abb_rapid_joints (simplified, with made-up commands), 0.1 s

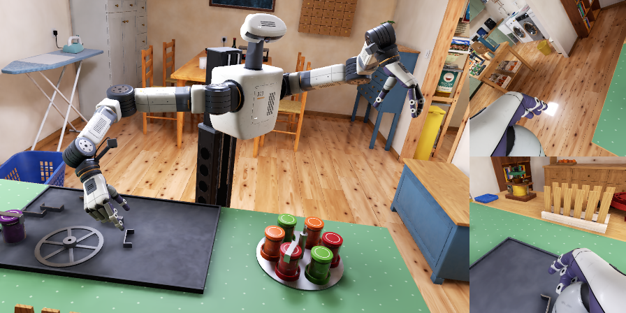R joints 95 137 -105 85 136 -51 -19, 182 -699 96, 40 46 -79, 75 -66 0, 53, tips 15 0 124, 15 93 125, 6 43 74, -9 41 66, -21 39 60. L joints 110 6 -71 65 68 -98 55, 629 -19 415, 0 0 -100, -100 0 0, 96, tips 15 12 123, 21 -106 124, 4 -106 125, -13 -107 122, -28 -104 102. Torso joints 616. Base. Camera 920 -1146 684, -57 71 -42, 75 65 9
T_ROB_R: MoveAbsJ [95.3,136.8,-105.3,84.8,135.6,-50.8,-19.2], v10, fine, tool0;
T_ROB_R: g_MoveTo 53.4;
T_ROB_R: Set_thumb [15.0,-0.2,124.5];
T_ROB_R: Set_index [14.9,93.2,125.4];
T_ROB_R: Set_middle [6.1,43.4,74.4];
T_ROB_R: Set_ring [-9.5,40.6,65.9];
T_ROB_R: Set_little [-20.9,38.9,59.6];
T_ROB_L: MoveAbsJ [110.4,6.4,-71.1,65.1,67.7,-97.8,54.5], v10, fine, tool0;
T_ROB_L: g_MoveTo 96.0;
T_ROB_L: Set_thumb [15.1,12.0,123.1];
T_ROB_L: Set_index [21.1,-105.7,124.2];
T_ROB_L: Set_middle [4.0,-106.2,125.3];
T_ROB_L: Set_ring [-12.5,-106.9,121.5];
T_ROB_L: Set_little [-28.1,-104.4,102.2];
Set_torso [615.9];
Set_base [0.0,0.0,0.0];

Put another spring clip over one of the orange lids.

T_ROB_R: MoveAbsJ [101.9,135.4,-110.1,75.6,137.4,-56.1,-26.2], v400, fine, tool0;
T_ROB_R: Set_thumb [15.5,0.3,124.5];
T_ROB_R: Set_index [14.5,92.7,125.4];
T_ROB_R: Set_middle [6.1,43.4,74.5];
T_ROB_R: Set_ring [-9.5,40.6,65.8];
T_ROB_R: Set_little [-20.6,38.9,59.7];
T_ROB_L: MoveAbsJ [110.3,6.5,-71.1,65.3,67.7,-97.8,54.5], v10, fine, tool0;
Set_base [0.1,0.0,0.0];
